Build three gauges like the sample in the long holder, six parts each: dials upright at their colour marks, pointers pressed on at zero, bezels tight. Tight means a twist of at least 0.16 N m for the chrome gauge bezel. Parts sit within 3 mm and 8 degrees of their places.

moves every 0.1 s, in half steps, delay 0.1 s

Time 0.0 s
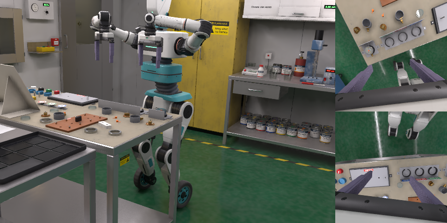C515 R404564779500600500574500433128e380509849 L476564739500600500426500567128e549507726

hold
B500500506
B500500518
B500500528
R502500498 L502500498 B500500527
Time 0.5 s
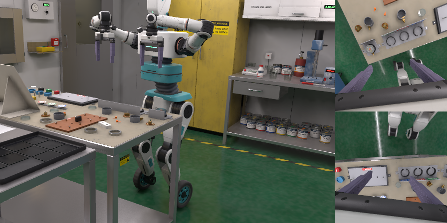C515 R406564776500600500576500435128e380509847 L480564738500600500423500564128e552507728

B500500514
B500500506
B501500507
B502500514
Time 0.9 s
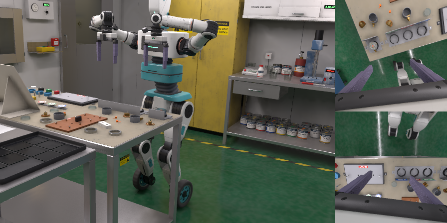C515 R410564772500600500579500439128e380509840 L485563738500600500421500561128e559508731

B503500520
B503500527
B504500533
B504500538
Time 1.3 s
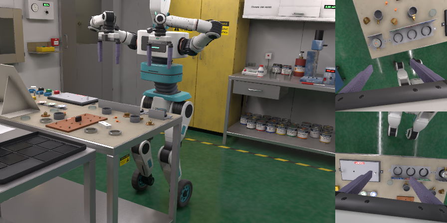C515 R414564765500600500583500444128e380509832 L492564736500600500417500555128e565507733

B505500543
B506500548
L502500500 B506501553
R500500498 B507501558
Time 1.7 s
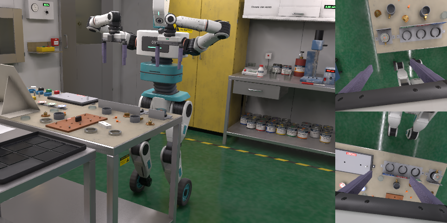C515 R425564752500600500590500456128e382509815 L506564734500600500410500543128e578508741

B507500563
B508500566
R500500500 B508501569
B508501573
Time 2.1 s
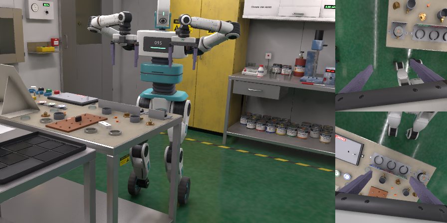C515 R443564737500600500597500475128e388509790 L526563735500600500403500525128e595508755

B509501576
B509500579
R500500500 L500500500 B509500580
B510501582
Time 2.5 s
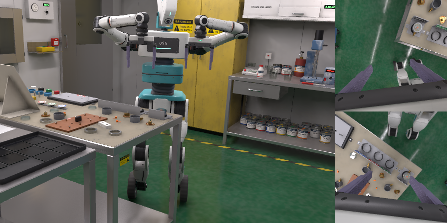C515 R466564724500600500600500495128e402509763 L547564739500600500400500505128e611508776

B510501583
B510501584
B510501584
B510501584
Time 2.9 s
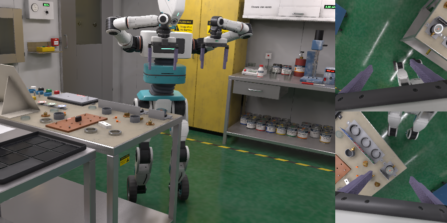C515 R499564716500600500597500524128e425509737 L573564753500600500403500476128e623508803

B509500584
B509500583
B509501581
B510501579
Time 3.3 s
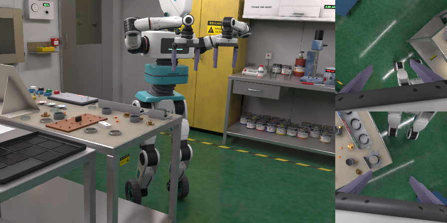C515 R527564716499600500589500545128e453509718 L590564769500600500411500455128e628508833

B509501577
B509501574
B508500571
B508500567
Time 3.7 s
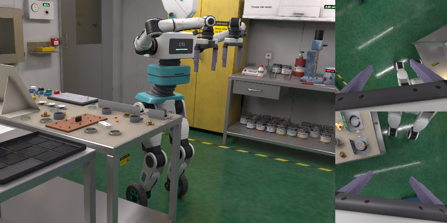C515 R558564724499600500574500567128e483509707 L605564791500600500426500433128e626508860

B507500564
B507501560
B507501555
B506500550
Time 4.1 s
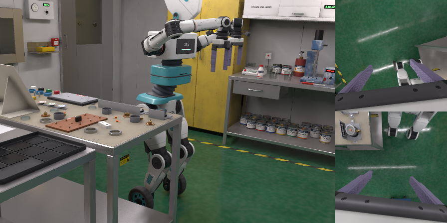C515 R576564733499600500562500578128e508509704 L611564808500600500438500421128e619508882

R498500498 B505500545
B504500540
B504500534
L500500498 B504500529
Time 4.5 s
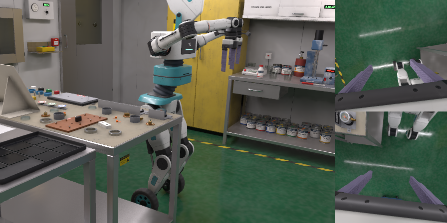C515 R591564744499600500549500587128e527509705 L615564823500600500451500413128e611508896

B503500523
B502500517
R498500500 B501500511
hold
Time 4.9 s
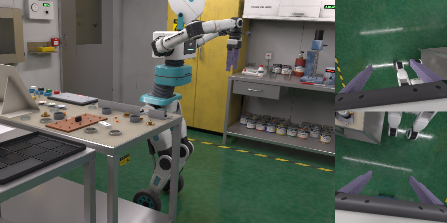C515 R597564749500600500543500590128e537509706 L615564830500600500457500410128e607508903

L500500498
hold
hold
hold
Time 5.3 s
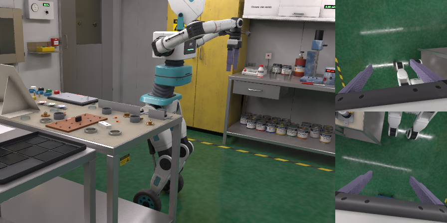C515 R597564749500600500543500590128e537509706 L615564830500600500457500410128e606507904

B498500500
B491500498
B480500496
B467500495
B456500493
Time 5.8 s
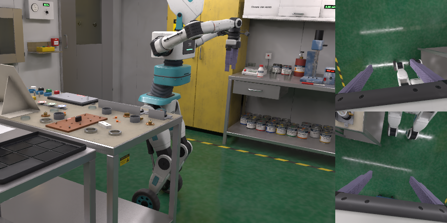C515 R594564750499600500544500590128e533509707 L612564831500600500457500410128e603507905

B448501491
B442501490
B438500489
B436500489
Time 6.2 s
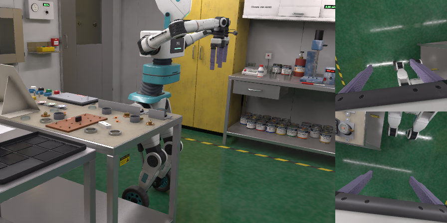C515 R572564758499600500546500589128e511509717 L592564838500600500454500411128e586507912

B437501489
B441501490
B446501491
B454500492
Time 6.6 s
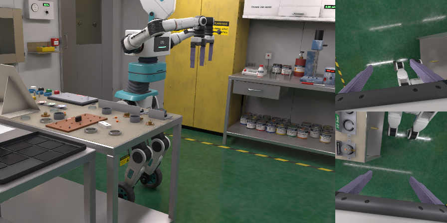C515 R545564768500600500549500587128e482509729 L568563848500600500451500413128e564507922

B463500493
B474500495
B486500498
hold
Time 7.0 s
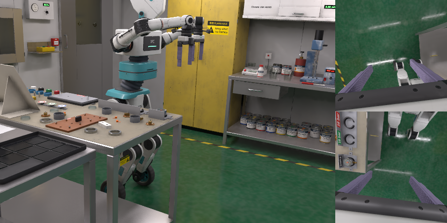C515 R528564775500600500551500586128e465509737 L553563854500600500450500414128e550507928

hold
hold
hold
hold
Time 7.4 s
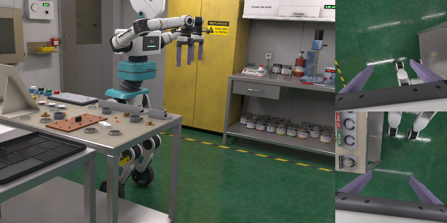C515 R528564775500600500551500586128e464509737 L553564854500600500450500414128e550507928

hold
hold
R482506488500506500460
R460510476500512500460
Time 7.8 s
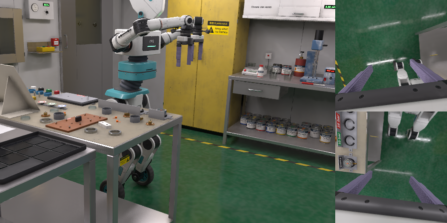C515 R527564775500600500551500586128e464509737 L552564854500600500450500414128e550507928

R436516460500518500460
R418522448500524500460
R411524445500526500474
R409524444500526502500e401520461
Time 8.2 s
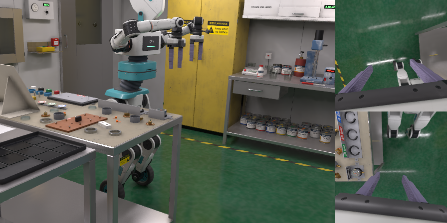C515 R512568766500600500564500577068e451512729 L552564854500600500450500414128e550508928

R409524444502528502500e398524469
R409524444502528502500e396530477
R409524444500526502500e395534485
R411524445500526502500e396536493
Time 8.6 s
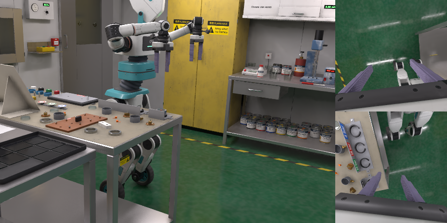C515 R495573755500600500577499564068e428518721 L552564854500600500450500414128e550508928

R411524445500526502500
R409524444500526502500
R409524442500526502500
R409524444500526502500
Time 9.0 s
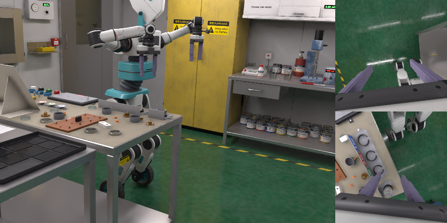C515 R472579741501600500589499546068e404527722 L552564854500600500450500414128e550507928

R411524445500528502500
R411524443500528502500
R411524443498526502500
R411524445498526502500e427544554
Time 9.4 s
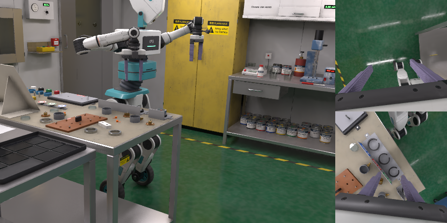C515 R452584729501600501596499526068e382538730 L552564854500600500450500414128e550507928

R409524444500526502500e435532555
R411526445500526502500e441508556
R409524444500526502500e445488557
R411522443498526502500e449474556
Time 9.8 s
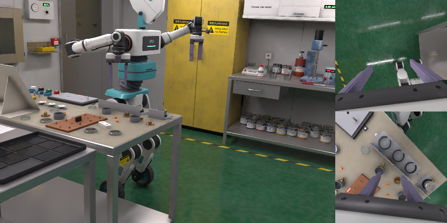C515 R435589718500600501600500509068e367544742 L552564854500600500450500414128e550507928

R411524443498526502500
R411524443498528502500
R411524443500528502500
R409524442500526502500e486504522
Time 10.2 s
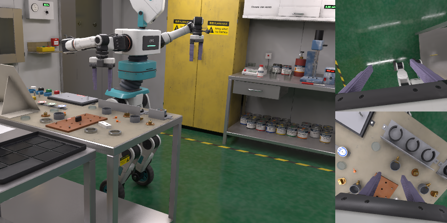C515 R413595704500600501599500486068e358541753 L552564854500600500450500414128e550507928

R411524445498526500500e488504518
R411524445498526500500e491504515
R411524443498526502500e500500500
R411526445500526502500e503498496
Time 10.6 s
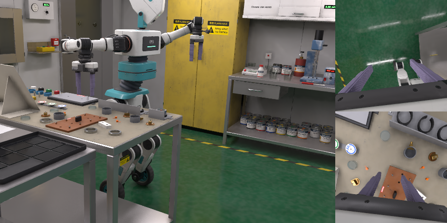C515 R393601692501600501594500466068e356541757 L552563854500600500450500414128e550508928

R411526445498526502500e509504485
R413528443498526502500
R418538446498526502500
R427550454498526502500
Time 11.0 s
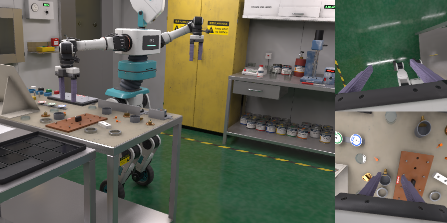C515 R373607680500600501585500448068e357541754 L552563854500600500450500414128e550507928

R455552469498520502500
R483548483498512502500e510516488
R497530493
R503512496
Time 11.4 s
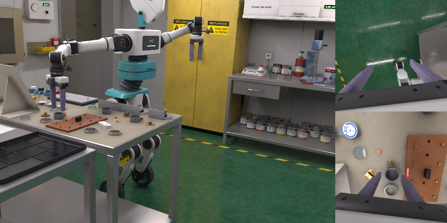C515 R364617675500600501578500438068e361543750 L552564854500600500450500414128e550507928

R502502498500500500500
hold
hold
R500500500
R500502500
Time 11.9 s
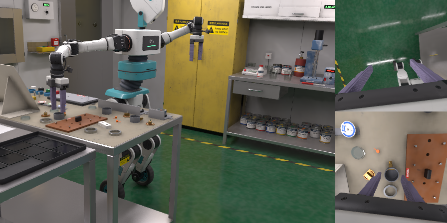C515 R364618675500600500578500437068e361544749 L552564854500600500450500414128e550507928

R502510500
R504518501
R504520501
R502520500
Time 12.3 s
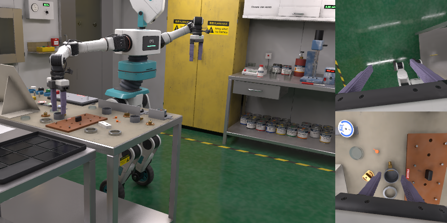C515 R365621675500600500578500437068e361544749 L552564854500600500450500414128e550507928

R500514500
R500508500
hold
hold
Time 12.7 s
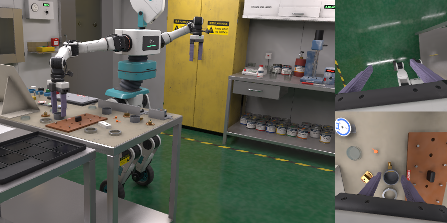C515 R365624675500600500578500437068e362544749 L552564854500600500450500414128e550507928

R500500500500500500476
hold
hold
hold
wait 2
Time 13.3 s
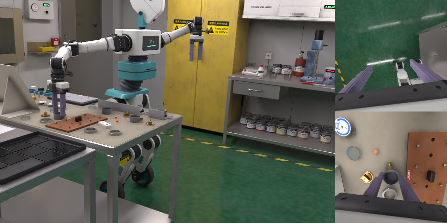C515 R365624675500600500578500437053e362544749 L552564854500600500450500414128e550507928

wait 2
R500478500
R502454500
R506428503e492486509
R517414509500502500500e493490507
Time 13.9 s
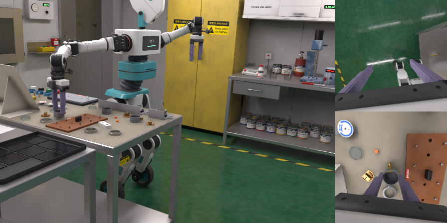C515 R365620675500600500578500437053e361543749 L552564854500600500450500414128e550507928

R547430523
R575458536500502500500
R589482547
R595494548502502498500
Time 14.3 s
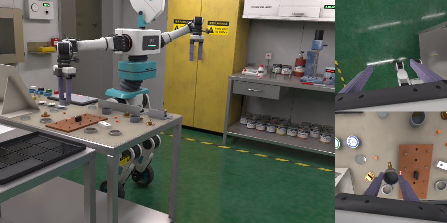C515 R372605678499600500577500437053e358541753 L552563854500600500450500414128e550507928

R597500548502504498500e497508506
R597502548e500508500
R597500548e506502491
R597500548502502498500e511502484
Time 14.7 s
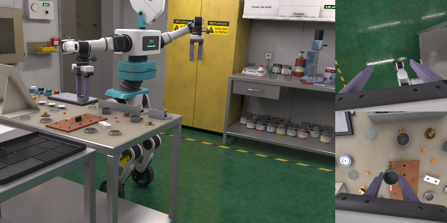C515 R392603689499600499576500435053e357542755 L552564854500600500450500414128e550508928

R597500548e512502482
R595502548500502498500e517500477
R595500548500502498500e524498468
R595500548502502498500
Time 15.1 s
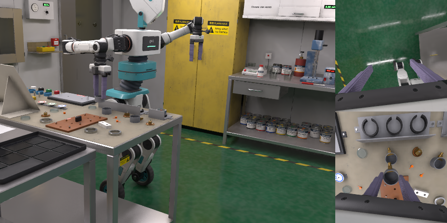C515 R413604699499600500575501434053e360542750 L552564854500600500450500414128e550507928

R595500548502502498500
R595500548500502498500
R595500548500502498500
R595500548502502498500
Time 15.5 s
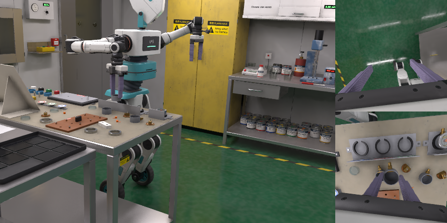C515 R434604710499600500574500433053e368540741 L552564854500600500450500414128e550508928

R593506548502504498500
R589516545
R571534535
R548552525500502498500
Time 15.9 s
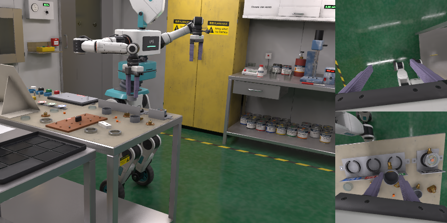C515 R457605721499600500572501431053e383537730 L552564854500600500450500414128e550508928

R524552511
R506540503
R498522500
R498510500
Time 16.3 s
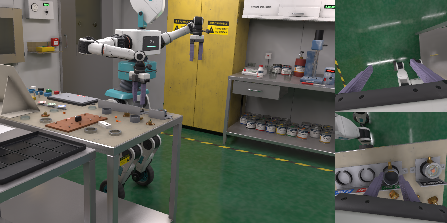C515 R464616725500600501572501430053e389538726 L552564854500600500450500414128e550508928

hold
hold
hold
R500504500
R500510502
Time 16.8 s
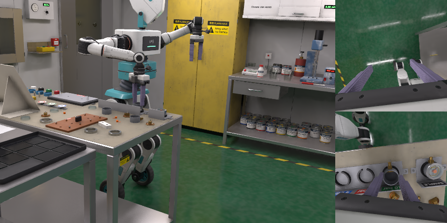C515 R463617725500600500572500430053e389538726 L552564854500600500450500414128e550508928

R498514502
R498514500
R500514500
R500514500
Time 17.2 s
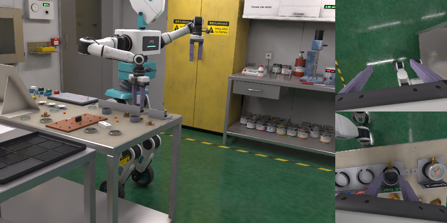C515 R463620725500600500572500430053e389538726 L552564854500600500450500414128e550508928

R500510500
hold
R500502500
hold
